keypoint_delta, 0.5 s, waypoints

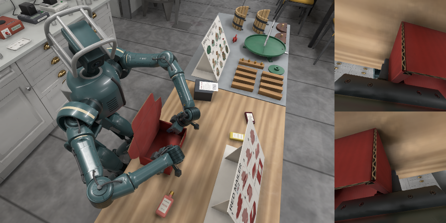R -73 898 448, -52 83 20, -38 -1 -93, 9. L 18 901 659, -49 85 20, -38 0 -93, 10. Base. Camera 1706, 0 75 66, 100 0 0

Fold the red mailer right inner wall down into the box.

R502511498499498503499498503 L501521501493494507490494499
